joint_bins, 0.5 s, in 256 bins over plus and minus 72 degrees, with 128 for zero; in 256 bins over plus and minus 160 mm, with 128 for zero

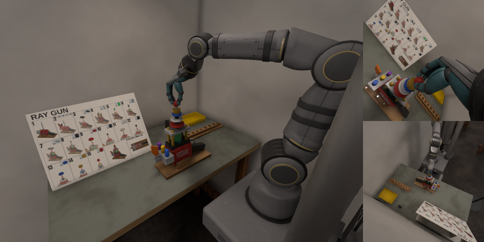R joints -31 -18 -11 108 -12 54 14, 415 107 293, 0 0 -100, 99 17 0, 13, tips 13 23 104, 21 48 105, 5 50 105. Torso joints 436. Base. Camera -79 437 507, 73 -52 -45, -59 -80 -3

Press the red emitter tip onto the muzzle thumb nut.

128 128 127 131 129 125 127 1 128 130 127 128 126 128 128 129 129 128 128 128 128
